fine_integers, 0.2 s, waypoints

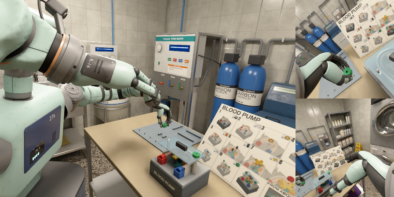R 373 -155 437, 22 80 -56, 96 -29 -4, 81, tips 13 -10 103, 18 89 104, 3 90 105. L 492 256 185, 10 -11 -99, -78 -63 -1, 18, tips 12 -24 104, 20 -54 105, 4 -54 106. Base. Camera 402 -474 516, 1 96 -28, 100 0 5
37338,-15531,43720,-19034,-13764,-9748,8060,1260,-1034,10330,1783,8898,10428,339,8962,10528,49159,25595,18500,27740,-13247,2135,1777,1184,-2403,10404,1997,-5435,10495,436,-5445,10581,0,0,0

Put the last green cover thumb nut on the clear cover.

37409,-15552,43748,-19012,-13765,-9751,8060,1258,-1031,10331,1785,8896,10429,337,8960,10529,50139,20893,18710,27429,-13827,2099,304,1244,-3878,9931,1876,-4776,10319,445,-4561,10250,11,-4,-4
